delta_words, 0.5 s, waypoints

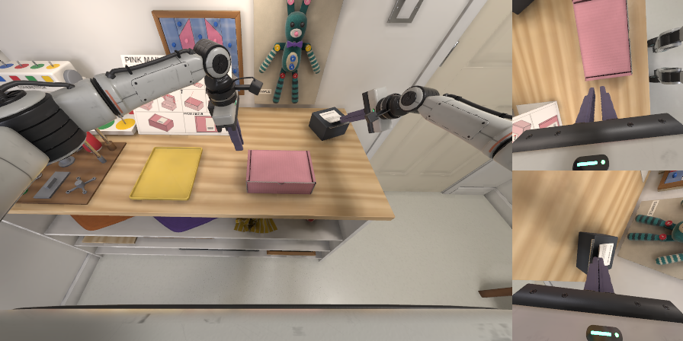R 341 442 596, -26 71 66, -26 -71 66, 0. L -54 415 429, 14 99 7, -2 7 -100, 13. Base. Head 0 52. Camera 551, 0 79 61, 100 0 0

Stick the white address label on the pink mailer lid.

R left 10 up 71 away 17 tipaway 5 tipleft 2 close 1 L left 1 up 1 tipaway 0 B500500500
